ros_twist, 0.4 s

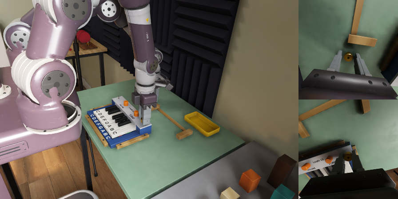R 374 -114 71, 1 0 -100, -14 -99 0, 24. L 528 69 15, 0 0 -100, -100 1 0, 40. Base. Camera 16 -668 541, 48 71 -50, 84 -54 5

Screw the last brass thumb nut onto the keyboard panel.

right_twist: {linear: {x: 0.000, y: 0.000, z: -0.009}, angular: {x: 0.00, y: 0.00, z: 0.00}}
right_gripper: {position: 0.012}
left_twist: {linear: {x: 0.000, y: 0.000, z: -0.003}, angular: {x: 0.00, y: 0.00, z: 0.00}}
left_gripper: {position: 0.040}
cmd_vel: {linear: {x: 0.000, y: 0.000}, angular: {z: 0.000}}
